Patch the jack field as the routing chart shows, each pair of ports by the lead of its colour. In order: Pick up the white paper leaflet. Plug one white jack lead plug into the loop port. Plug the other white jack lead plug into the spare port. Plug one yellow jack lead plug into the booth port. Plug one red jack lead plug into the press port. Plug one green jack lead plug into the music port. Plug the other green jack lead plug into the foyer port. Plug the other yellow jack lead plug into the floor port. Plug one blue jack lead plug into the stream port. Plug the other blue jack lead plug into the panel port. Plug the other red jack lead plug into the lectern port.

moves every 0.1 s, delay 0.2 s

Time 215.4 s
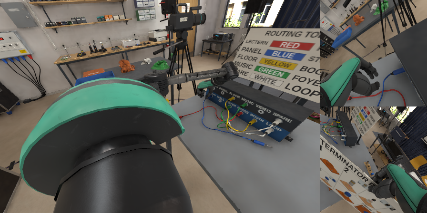C539 R655528204493600497541505591000t516540625i522552626m505551623r488549622l473549608e577503153 L558600390504600503556500417011t515467624i524441625m506440625r490460566l479461560e482550356 E569537

L499505447498526502500t500499500i500501500m500501500r501500500l500499500
L507506453498521502500t500497499i500502499m500502499
L510507462499516502500t500491497i499505498m500505498r500500498l500500498e506502500
L509510469499511501500t499500500i501500500m500501500r499500500l501500500
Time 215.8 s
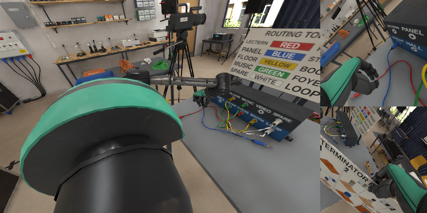C539 R655528204494600497541505591000t516540625i522552626m505551623r488549622l473549608e577503153 L554601369503600502521501402004t516463624i523444625m506443625r490460566l478461559e474548357 E569537

L506512480499506500500t500496499i500502500m500502499r500500499l500500499
L503514489t500506502i501497501m500496501r500500502l500500501
L501509496t500504502i500497501m500497501r500500501
L500504499
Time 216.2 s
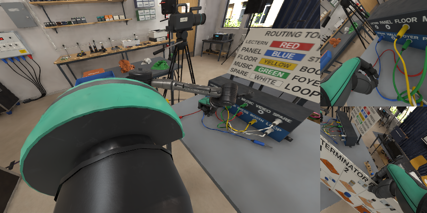C539 R655528204494600497541505591000t516540625i522552626m505551623r488549622l473549608e577503153 L557606358501600501508500400000t515459622i523446624m506446624r490460565l479461558e476550356 E569537

hold
hold
hold
L499507500
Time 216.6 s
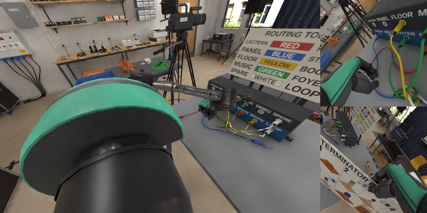C539 R655528204494600497541505591000t516540625i522552626m505551623r488549622l473549608e577503153 L557607357502600500508500400006t515464625i524443625m506443625r490460566l478461559e477550356 E569537

L499514500
L500518500
L500516500
L499513500
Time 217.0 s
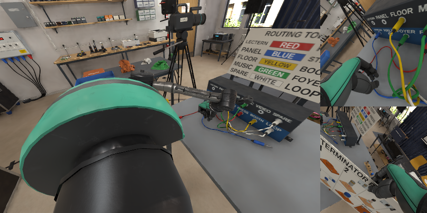C539 R655528204494600497541505591000t516540625i522552626m505551623r488549622l473549608e577503153 L557611357501600500508500400006t515464625i524443625m506443625r490460566l478461559e477552356 E569537

L499509500
L500504500
hold
hold
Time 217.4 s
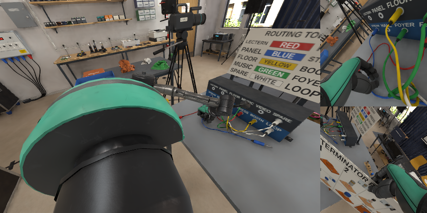C539 R655528204494600497541505591000t516540625i522552626m505551623r488549622l473549608e577503153 L557616357502600500508500400006t515464625i524443625m506443625r490460566l478461559e477553356 E569537

L495500494
L490500486
L486500480
L484500477
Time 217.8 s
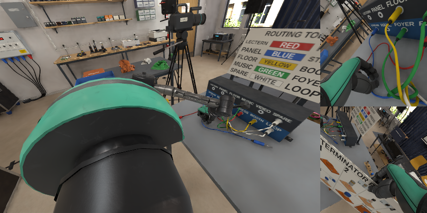C539 R655528204494600497541505591000t516540625i522552626m505551623r488549622l473549608e577503153 L556616356502600500508500400006t515463625i524443625m506443625r490460566l478461559e476553356 E569537

L483500475
L483500474t500501500
L483500474
L484500473t500503500m500503499
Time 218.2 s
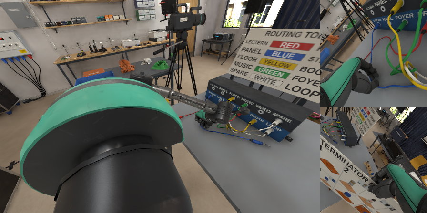C539 R655528204494600497541505591000t516540625i522552626m505551623r488549622l473549608e577503153 L550616347502600501508500400006t515462624i524443625m506440626r490460566l478461559e474553356 E569537

L484500472
Rt502533483i496475487m500494498r500495497 L483502471t499504501m499510497
L483503471m498517495
L484504471t500499500m496523493
